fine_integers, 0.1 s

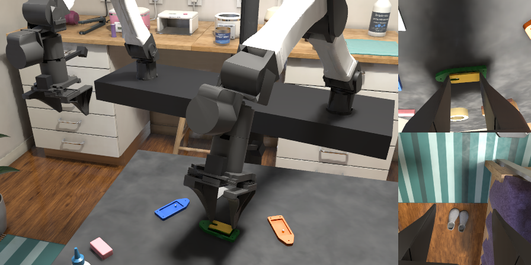R 401 -303 61, 2 3 -100, -13 99 3, 75. L 582 182 22, 45 0 -89, 4 100 2, 39. Camera 1076 369 464, -80 -38 -46, -43 90 0
40055,-30335,6095,-2055,31103,510,7500,58167,18202,2152,672,26740,180,3895

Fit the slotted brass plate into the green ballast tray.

40063,-30341,6085,-2052,31107,510,7500,58314,18181,2144,652,26679,171,3468
